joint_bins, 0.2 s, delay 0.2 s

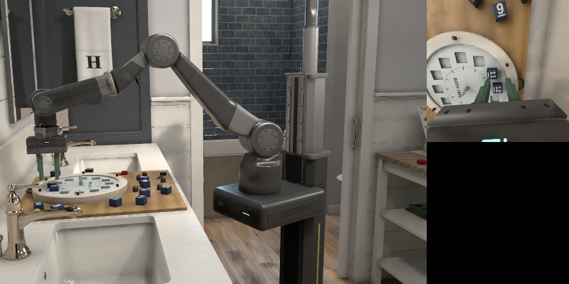R joints 18 57 49 0 74 -86, 672 -272 977, 0 0 -100, 93 -38 0, 33. Torso joints 488. Base. Camera 1070 1091 1315, -59 -79 -17, -80 60 0

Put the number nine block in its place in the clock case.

114 133 119 128 132 132 95 128 128 128 128
